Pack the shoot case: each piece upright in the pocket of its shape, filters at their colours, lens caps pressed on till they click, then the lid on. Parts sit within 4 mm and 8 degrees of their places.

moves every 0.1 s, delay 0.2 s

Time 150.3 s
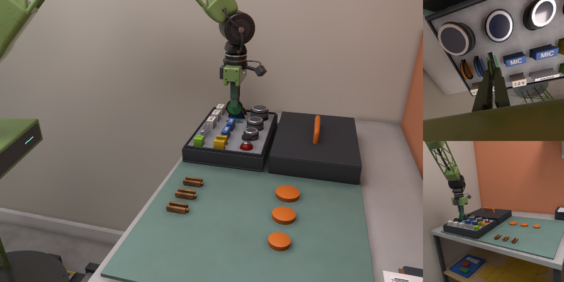C527 R521609518500600500472500404007e440466503

hold
hold
hold
R500503500
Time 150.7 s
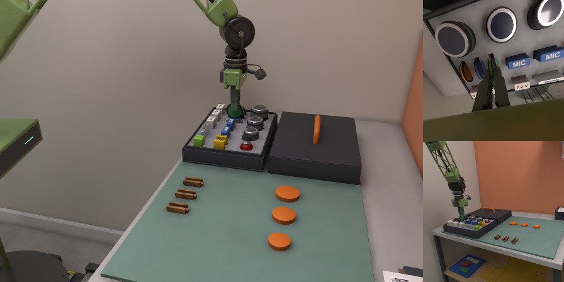C527 R521611518500600500472500404007e440466503

R500506499
R500508499500499500500
R500507500
R500507500
R500508500
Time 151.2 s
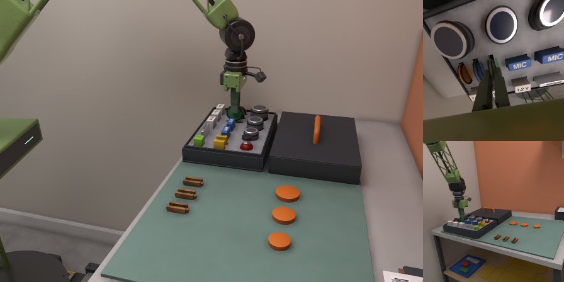C527 R521613518500600500473500404007e442468503

R500508500
R500509500
R500509500
R500507500
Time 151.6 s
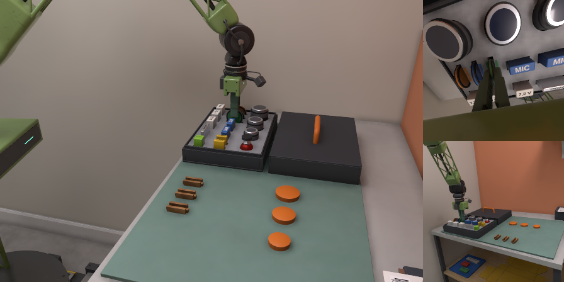C527 R521617518500600500473500404007e443469503

R500504500
hold
hold
hold
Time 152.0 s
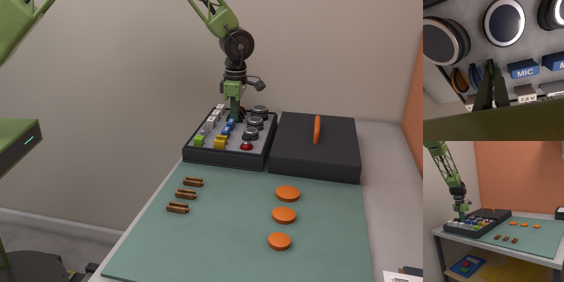C527 R521619518500600500473500404007e444470504

R500500500500500500510
R500500500500500500508
hold
hold
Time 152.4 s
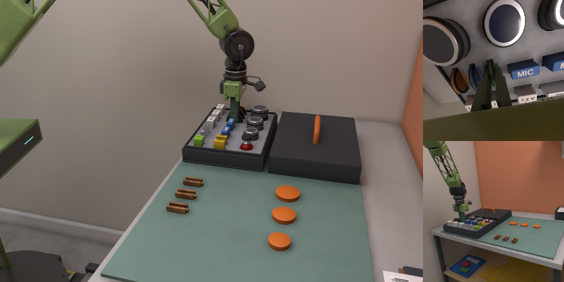C527 R521619518500600500473500404016e444470504

R500497500
R500484500
R501470497
R505469481
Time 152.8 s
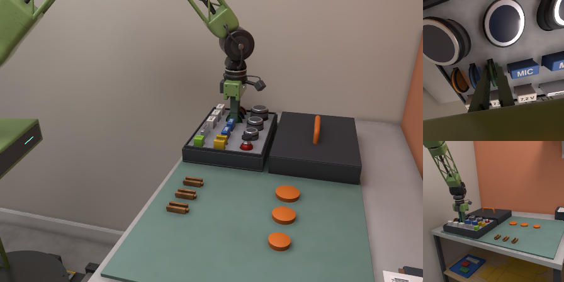C527 R521617518500600500473500404015e443469503

R512478462500500500509
R515488451
R515493449500500500517
R516497448
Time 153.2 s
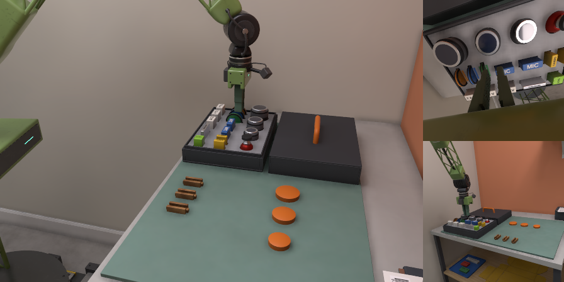C527 R526606504500600500473500404023e440465494

R516500447500500500509
R516500448
R515500448499500500511
R515500448
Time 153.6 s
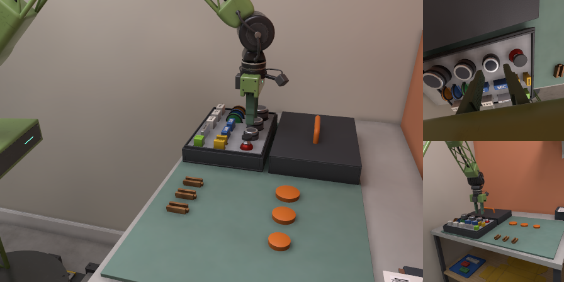C527 R533605481500600501473501404041e444468481

R516501447500500500510
R516502447
R516504448500500500510
R516508449
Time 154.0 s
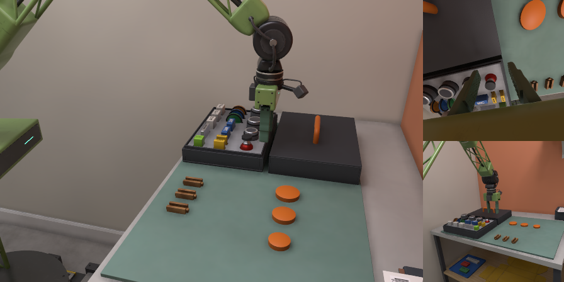C527 R540606458500600501473501404058e448473468

R515515451
R512522458
R510528467
R507528480
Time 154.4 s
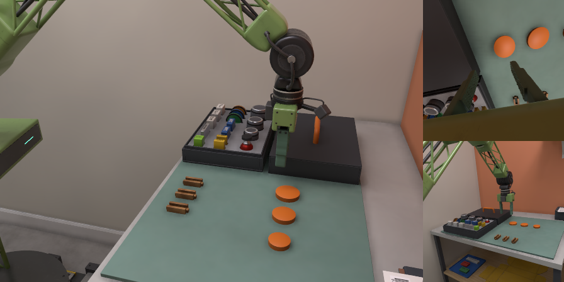C527 R546612438499600501473501404067e454481456

R503523491
R500515498
R500508499
R500503500
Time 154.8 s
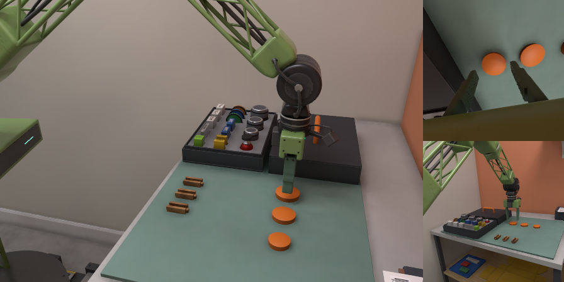C527 R548622432500600501473501404067e458488452

hold
hold
hold
R500503500
R500508500
